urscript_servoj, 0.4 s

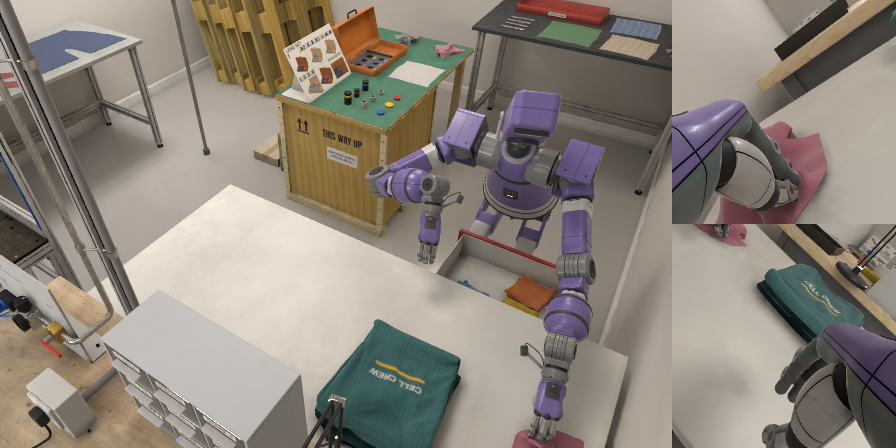R joints 86 45 -44 133 50 -93 46, 478 -107 913, 5 2 -100, 94 34 5, 31, tips 15 24 124, 21 70 125, 4 70 125, -12 71 122. L joints 93 21 -23 36 18 -32 13, 815 353 820, 41 8 -91, -89 -18 -42, 0, tips 15 -41 125, 21 -51 126, 4 -50 125, -13 -50 122. Torso joints 325. Base. Camera 1580 289 2067, -62 -42 -67, -55 83 -2
servoj([1.5028, 0.7832, -0.7750, 2.3197, 0.8655, -1.6265, 0.8054]) # right
rq_move(172) # right
set_thumb([0.015, 0.024, 0.124]) # right
set_index([0.021, 0.070, 0.125]) # right
set_middle([0.004, 0.070, 0.125]) # right
set_ring([-0.012, 0.071, 0.122]) # right
servoj([1.6233, 0.3678, -0.3949, 0.6285, 0.3182, -0.5510, 0.2343]) # left
rq_move(255) # left
set_thumb([0.015, -0.041, 0.125]) # left
set_index([0.021, -0.051, 0.126]) # left
set_middle([0.004, -0.050, 0.125]) # left
set_ring([-0.013, -0.050, 0.122]) # left
set_torso([0.325])
set_base([0.000, 0.000, 0.0000])

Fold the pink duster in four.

servoj([1.5030, 0.7823, -0.7755, 2.3181, 0.8652, -1.6262, 0.8049]) # right
rq_move(173) # right
set_ring([-0.012, 0.070, 0.122]) # right
servoj([1.6245, 0.3607, -0.3950, 0.5940, 0.3203, -0.5199, 0.2273]) # left
rq_move(254) # left
set_thumb([0.017, -0.059, 0.117]) # left
set_index([0.019, -0.038, 0.121]) # left
set_middle([0.004, -0.045, 0.123]) # left
set_ring([-0.013, -0.046, 0.122]) # left
